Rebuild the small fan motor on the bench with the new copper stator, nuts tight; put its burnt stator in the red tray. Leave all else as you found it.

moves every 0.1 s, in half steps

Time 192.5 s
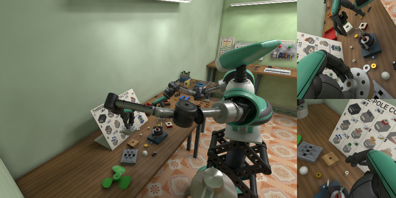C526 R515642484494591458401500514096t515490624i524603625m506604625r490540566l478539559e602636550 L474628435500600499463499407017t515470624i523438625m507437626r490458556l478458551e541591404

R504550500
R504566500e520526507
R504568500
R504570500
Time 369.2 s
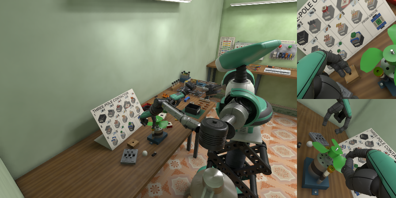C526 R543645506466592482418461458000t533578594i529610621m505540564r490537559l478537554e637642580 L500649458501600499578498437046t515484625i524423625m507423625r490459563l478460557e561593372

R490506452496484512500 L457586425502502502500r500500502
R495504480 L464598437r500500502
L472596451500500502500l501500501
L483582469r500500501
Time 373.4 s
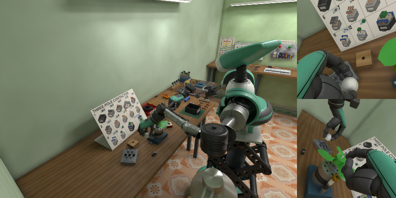C526 R542646501463591479422457454000t533578594i529610621m505540564r490537559l478537554e636644577 L498655452500600501599500484025t515473624i523434625m507433625r490459557l479459551e562598370

L528428555498400498500e421446593
L528444557498398500500e420446613
L530464557500398500500e426456627
L532480557500398498500e439468634
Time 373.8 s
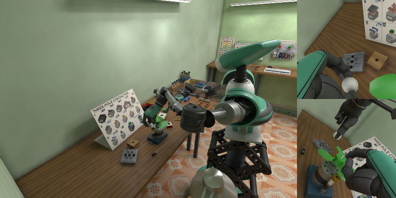C526 R542646501463591479422457454000t533578594i529610621m505540564r490537559l478537554e636644577 L503644464499600501585500553025t515473624i523434625m507433625r490458556l478458551e547588391

Re500500500 L532488559500398498500e455464638
Re500500500 L532494559498398498500e475446641
L530492557498398498500e495432640
L530494557498398498500e511438632
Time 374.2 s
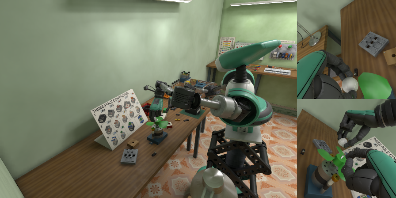C526 R542646502463591479422458454000t533578594i529610621m505540564r490537559l478537554e636644577 L510643475500600500528500596025t515473624i523434625m507433625r490458556l478458551e541578418

L528492553500404500500e516458612
L524494543500422500500e517474585
L519496533500438498500e531460577
L513498520502462500500e532456559
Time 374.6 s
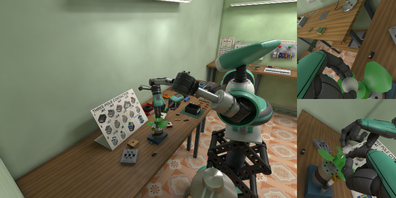C526 R542646501463591479422458454000t533578594i529610621m505540564r490537559l478537554e636644577 L514642484500600499475501597025t515473624i523434625m507433625r490458556l478458551e546570439

L504496510502484502500e519474527
Le504494504
hold
hold
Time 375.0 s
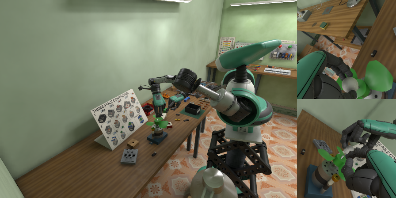C526 R542646501463591479422458454000t533578594i529610621m505540564r490537559l478537554e636644577 L514642484499600499472500596025t515473624i523434625m507433625r490458556l478458551e548566442

hold
R496518494500502500500 L500504498500500498500
R490538488500504500500 L500510496
R484548487500504498500 L498510496500500498500
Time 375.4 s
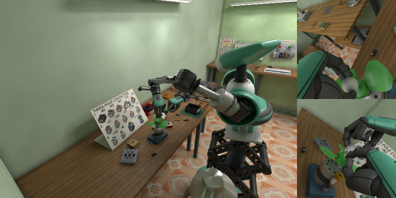C526 R540651500463591480421458456000t533578594i529610621m505540564r490537559l478537554e636646576 L514643484500600499472501596025t515473624i523434625m507433625r490458556l478458551e548567442

R482548489
R484542491500502500500
R486538490 L502498500
R486536492
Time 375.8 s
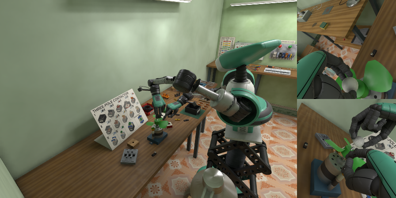C526 R537660498463591480420458457000t533578594i529610621m505540564r490537559l478537554e635649572 L514643484501600499472501596025t515473624i523434625m507433625r490458556l478458551e548567442

R488532492
R494520494
hold
hold
hold
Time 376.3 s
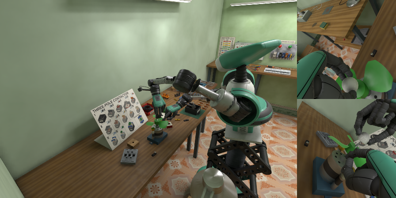C526 R535663497463591480420458457000t533578594i529610621m505540564r490537559l478537554e635651571 L514643484501600499472501596025t515473624i523434625m507433625r490458556l478458551e548567442

L500504500
L500508500
L500512500
L500512500
